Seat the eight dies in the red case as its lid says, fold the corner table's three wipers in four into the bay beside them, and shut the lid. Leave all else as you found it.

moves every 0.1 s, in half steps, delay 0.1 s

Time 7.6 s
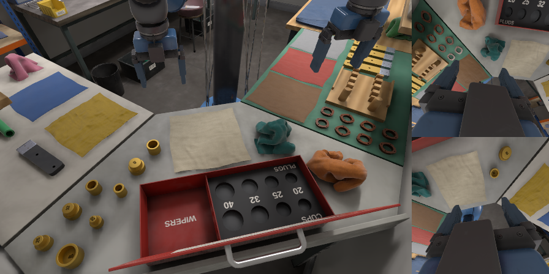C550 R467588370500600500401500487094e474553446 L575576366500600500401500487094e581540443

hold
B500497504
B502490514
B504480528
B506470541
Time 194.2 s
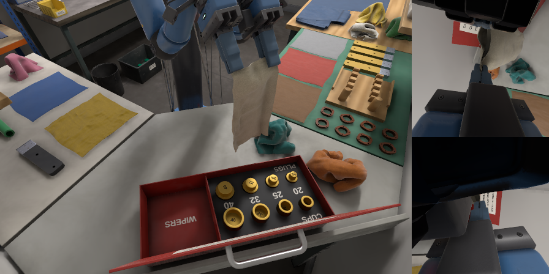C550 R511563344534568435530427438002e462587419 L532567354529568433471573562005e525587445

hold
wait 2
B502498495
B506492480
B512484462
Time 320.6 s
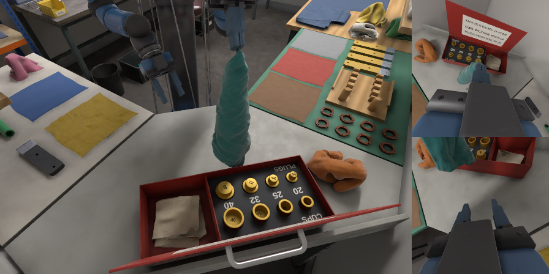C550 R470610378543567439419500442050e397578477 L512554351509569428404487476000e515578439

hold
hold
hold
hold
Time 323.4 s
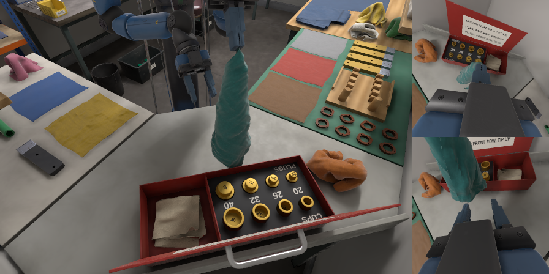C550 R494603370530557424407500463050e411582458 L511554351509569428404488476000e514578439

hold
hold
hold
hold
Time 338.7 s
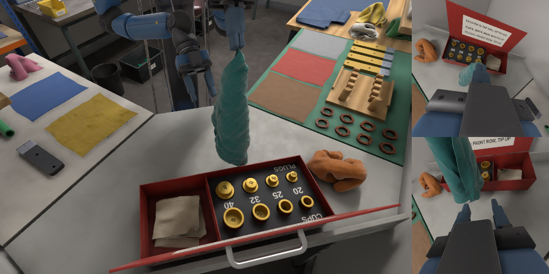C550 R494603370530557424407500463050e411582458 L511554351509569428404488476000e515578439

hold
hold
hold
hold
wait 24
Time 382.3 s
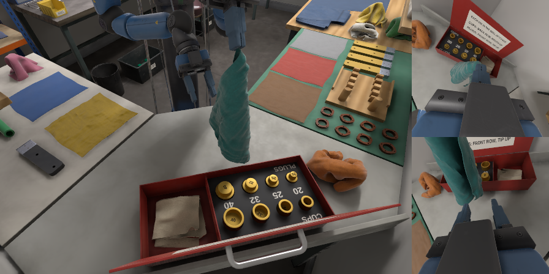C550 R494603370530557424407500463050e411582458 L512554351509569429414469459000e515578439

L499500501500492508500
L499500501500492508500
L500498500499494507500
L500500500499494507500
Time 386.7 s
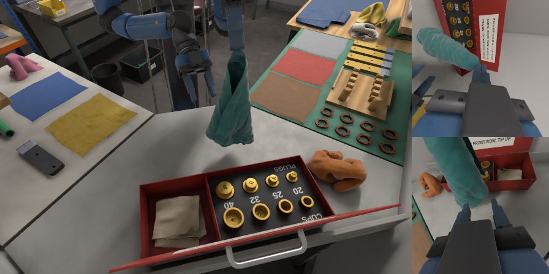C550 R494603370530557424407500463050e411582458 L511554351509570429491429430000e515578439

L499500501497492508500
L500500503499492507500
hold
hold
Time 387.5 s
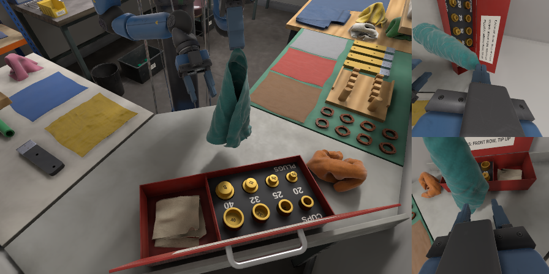C550 R494603370530557424407500463050e411582458 L511554351509569429500428430000e515578439

L500498500
hold
hold
L500500500
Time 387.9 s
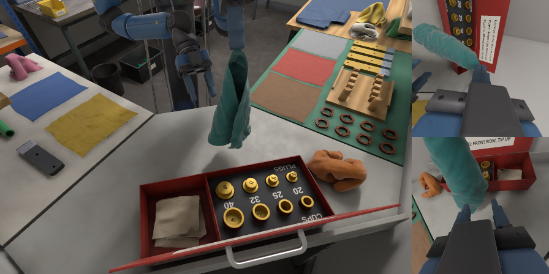C550 R494603370530557424407500463050e411582458 L511554351509569429500428430000e515578439

hold
hold
hold
hold
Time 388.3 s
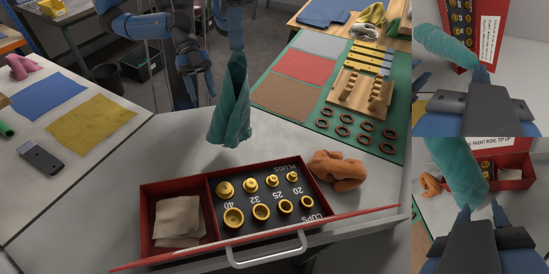C550 R494603370530557424407500463050e411582458 L511554351509569429500428430000e515578439

hold
hold
hold
hold
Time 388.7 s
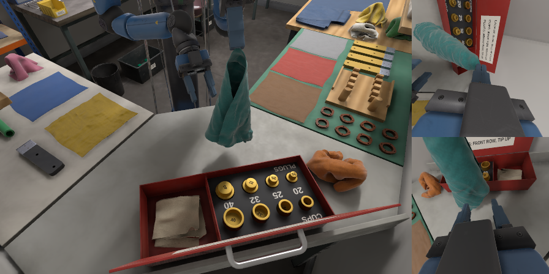C550 R494603370530557424407500463050e411582458 L511554351509569429500428430000e515578439

hold
hold
hold
hold
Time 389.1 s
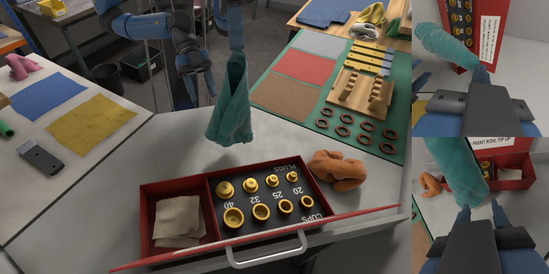C550 R494603370530557424407500463050e411582458 L511554351509569429500428430000e515578439

hold
hold
hold
hold
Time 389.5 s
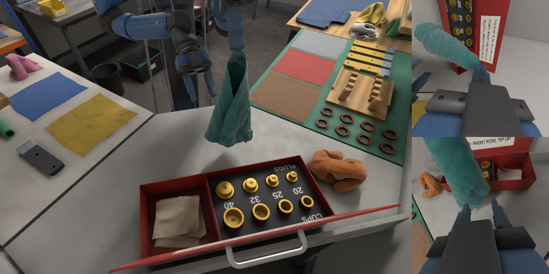C550 R494603370530557424407500463050e411582458 L511554351509569429500428430000e515578439

hold
hold
hold
hold
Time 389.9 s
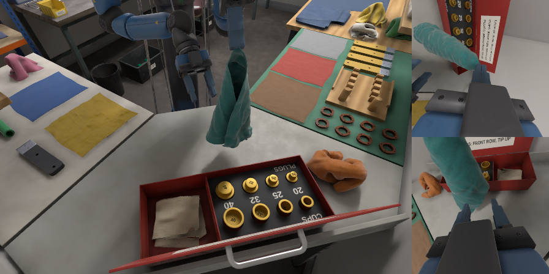C550 R494603370530557424407500463050e411582458 L511554351509569429500428430000e515578439

hold
hold
hold
hold
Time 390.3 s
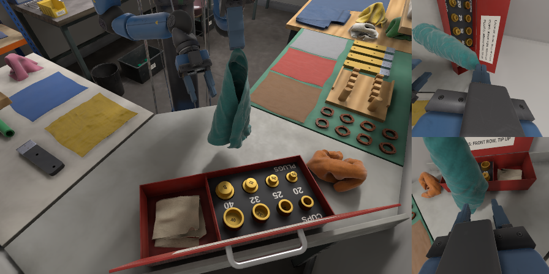C550 R494603370530557424407500463050e411582458 L511554351509569429500428430000e515578439

hold
hold
hold
hold
hold
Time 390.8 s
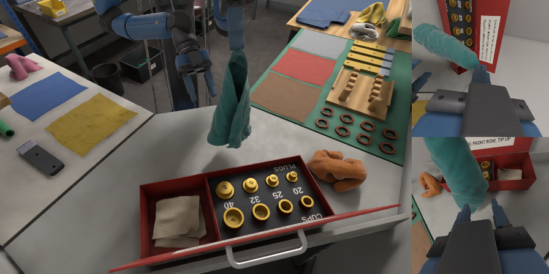C550 R494603370530557424407500463050e411582458 L511554351509569429500428430000e515578439

hold
hold
hold
hold
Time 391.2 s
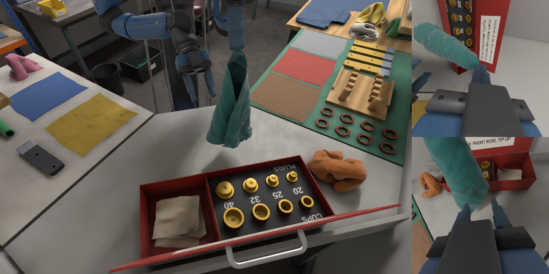C550 R494603370530557424407500463050e411582458 L511554351509569429500428430000e515578439

hold
hold
hold
hold
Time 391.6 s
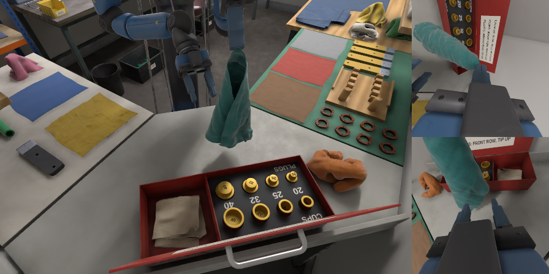C550 R494603370530557424407500463050e411582458 L511554351509569429500428430000e515578439

hold
hold
hold
hold
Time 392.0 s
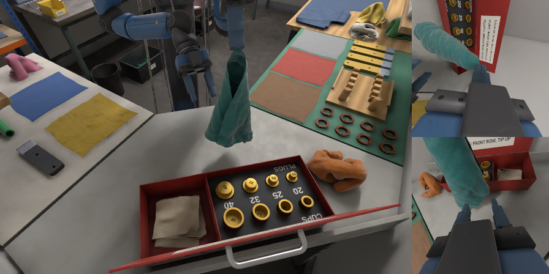C550 R494603370530557424407500463050e411582458 L511554351509569429500428430000e515578439

hold
hold
hold
hold
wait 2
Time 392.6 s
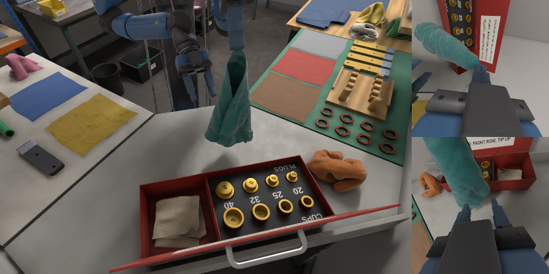C550 R494603370530557424407500463050e411582458 L511554351509569429500428430000e515578439

hold
hold
hold
hold
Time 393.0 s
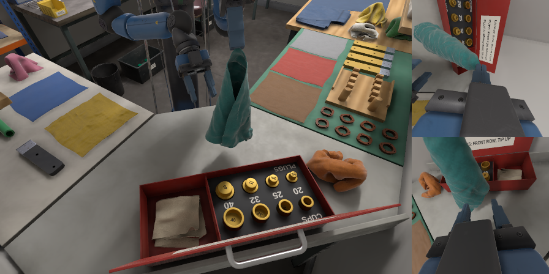C550 R494603370530557424407500463050e411582458 L511554351509569429500428430000e515578439

hold
hold
hold
hold
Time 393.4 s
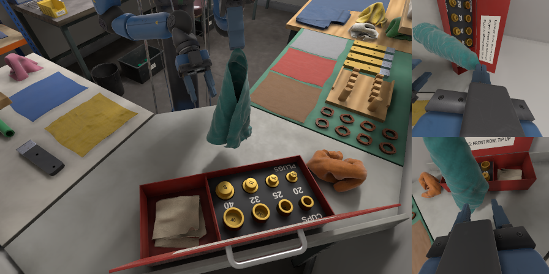C550 R494603370530557424407500463050e411582458 L511554351509569429500428430000e515578439

hold
hold
hold
hold
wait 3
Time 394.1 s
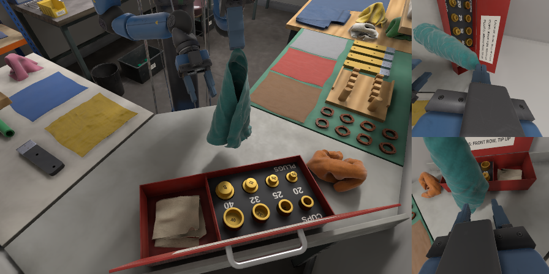C550 R494603370530557424407500463050e411582458 L511554351509569429500428430000e515578439

hold
hold
hold
hold
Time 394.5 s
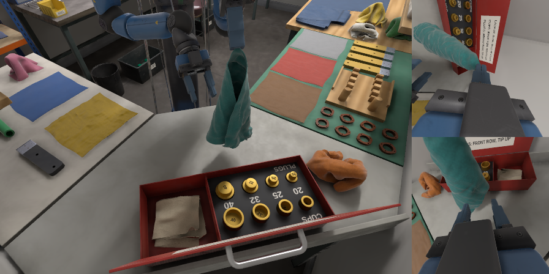C550 R494603370530557424407500463050e411582458 L511554351509569429500428430000e515578439

hold
hold
hold
hold
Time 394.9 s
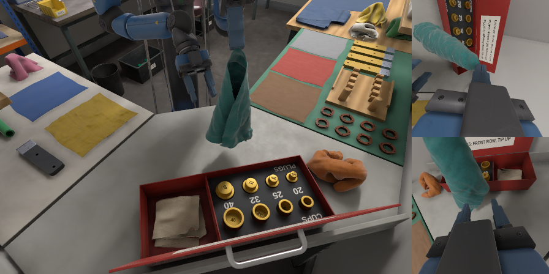C550 R494603370530557424407500463050e411582458 L511554351509569429500428430000e515578439

hold
hold
hold
hold
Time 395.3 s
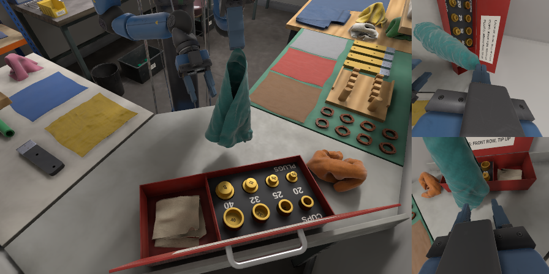C550 R494603370530557424407500463050e411582458 L511554351509569429500428430000e515578439

hold
hold
hold
hold
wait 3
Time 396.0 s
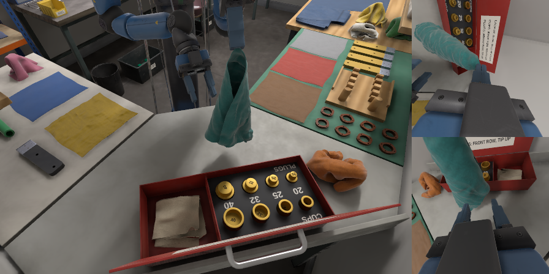C550 R494603370530557424407500463050e411582458 L511554351509569429500428430000e515578439

hold
hold
hold
hold
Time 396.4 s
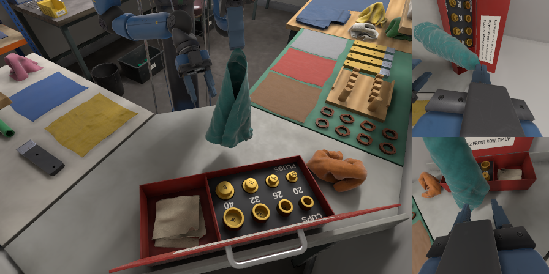C550 R494603370530557424407500463050e411582458 L511554351509569429500428430000e515578439

hold
hold
hold
hold
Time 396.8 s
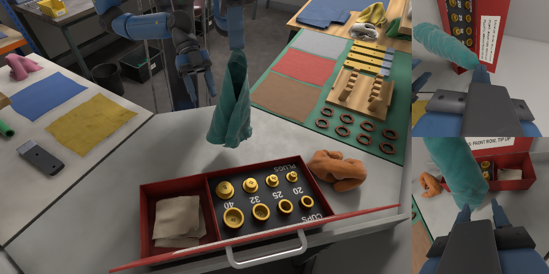C550 R494603370530557424407500463050e411582458 L511554351509569429500428430000e515578439

hold
hold
hold
hold
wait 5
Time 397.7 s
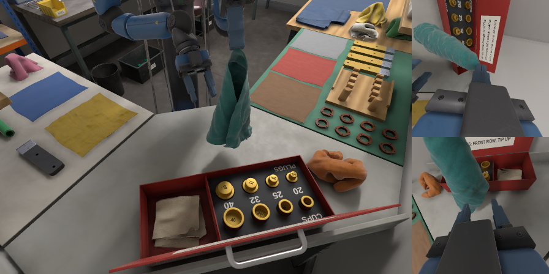C550 R494603370530557424407500463050e411582458 L511554351509569429500428430000e515578439

hold
hold
hold
hold
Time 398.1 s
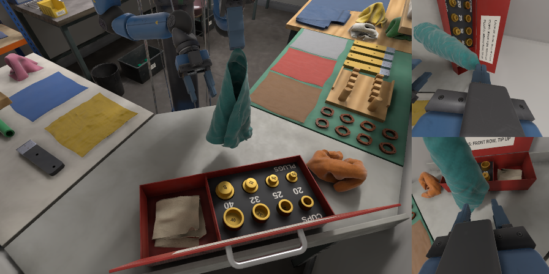C550 R494603370530557424407500463050e411582458 L511554351509569429500428430000e515578439

hold
hold
hold
hold
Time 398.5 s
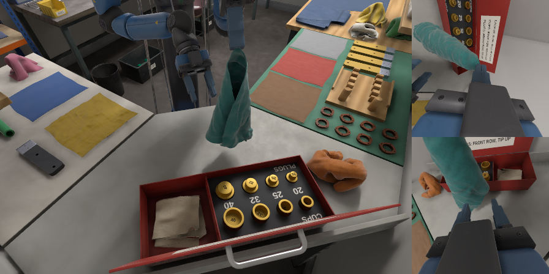C550 R494603370530557424407500463050e411582458 L511554351509569429500428430000e515578439

hold
hold
hold
hold
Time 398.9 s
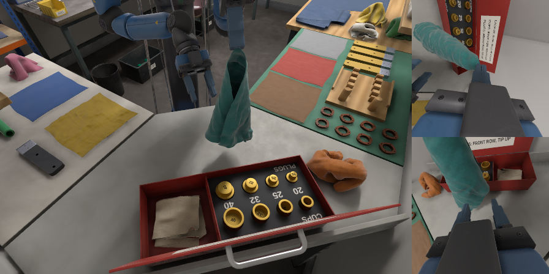C550 R494603370530557424407500463050e411582458 L511554351509569429500428430000e515578439

hold
hold
hold
hold
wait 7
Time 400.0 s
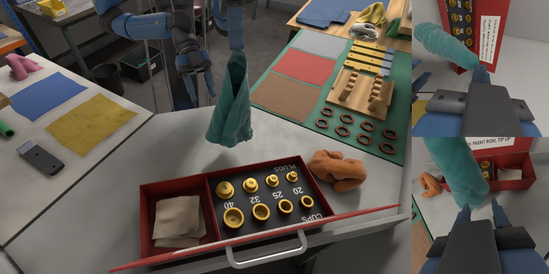C550 R494603370530557424407500463050e411582458 L511554351509569429500428430000e515578439

hold
hold
hold
hold
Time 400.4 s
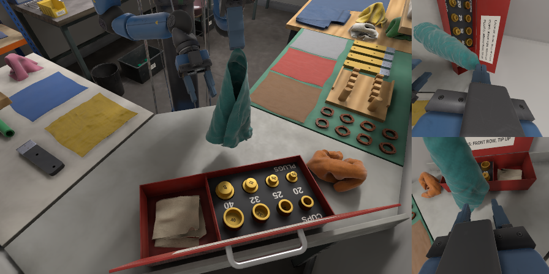C550 R494603370530557424407500463050e411582458 L511554351509569429500428430000e515578439

hold
hold
hold
hold
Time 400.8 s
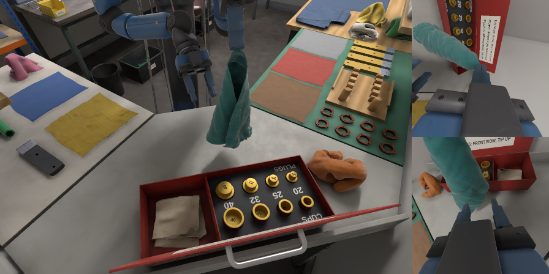C550 R494603370530557424407500463050e411582458 L511554351509569429500428430000e515578439

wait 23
R494498497500496500482
R487498493500488500500
R478498488500480500500
R470496484499476499500
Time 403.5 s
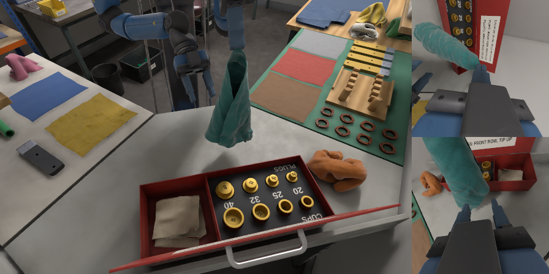C550 R493603369533557425409500459045e409582459 L512554351509569429500428430000e515578439

R465496481499472499500
R465496481500470500500
R466496480499470499500
R471496478497470500500
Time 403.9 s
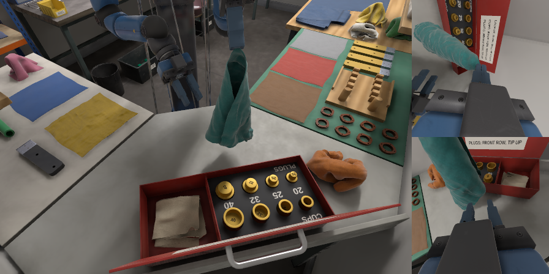C550 R485602365548557434419500442032e406582464 L511554351509569429500428430000e515578439

R478496477497470500500
R486496474499468499500
R493496470499468499500
R502496467499470499500
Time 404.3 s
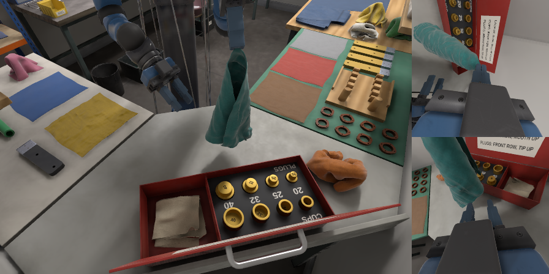C550 R480601360563556446435500424032e409582463 L511554351509569429500428430000e515578439

R506498466500470497500
R509498463500470497500
R509498463499470499500
R509498463497470497500
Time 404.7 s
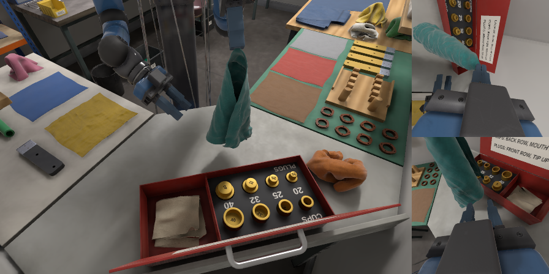C550 R481601352575554462454501411032e414582450 L511554351509569429500428430000e515578439

R509496463499470496500
R509496466500470497500
R510500465499470499500
R513502468499472499500
